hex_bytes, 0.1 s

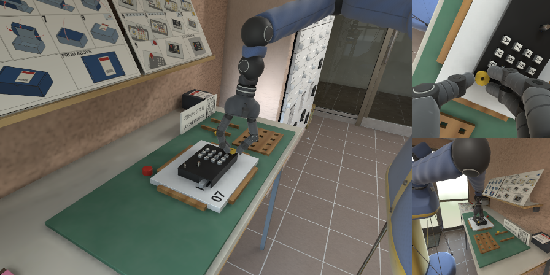R 116 439 783, -11 99 -11, -99 -10 9, 18, tips 0 -22 176, 15 19 177, -15 18 177. Base. Camera 522, 3 46 89, 100 -6 0

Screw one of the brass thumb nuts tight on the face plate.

7FB8017FE7FD7F35B6DF4800800800800800800800800800800800800
